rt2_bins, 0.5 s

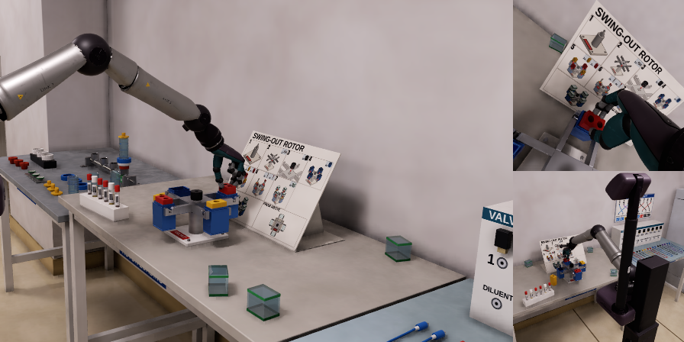R 798 38 145, 1 1 -100, 100 -1 1, 25, tips 15 28 124, 24 68 125, 6 68 124, -10 43 56, -22 41 51. Base. Camera -146 -1378 589, 58 78 -23, 81 -59 3

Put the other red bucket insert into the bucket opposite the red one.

0 128 128 127 128 128 128 229 126 109 137 129 139 132 128 137 132 128 128 128 128 128 128 128 128 128
